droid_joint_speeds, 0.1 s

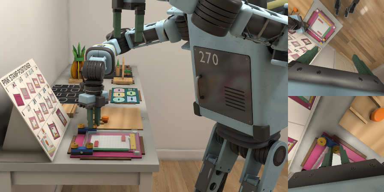R joints 71 62 -80 109 70 -78 -60, 400 -327 867, 0 0 -100, -95 -31 0, 22. L joints 112 0 -67 76 95 -114 79, 430 -43 1228, 0 0 -100, 0 100 0, 110. Torso joints 498. Base. Camera 979 879 1325, -54 -81 -25, -84 55 4

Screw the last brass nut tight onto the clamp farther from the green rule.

[-0.18, -0.02, 0.23, 0.00, -0.06, -0.09, 2.15, 0.85, 0.00, 0.00, 0.00, 0.00, 0.00, 0.00, 0.00, 0.00, 0.000, 0.000, 0.000, 0.00]
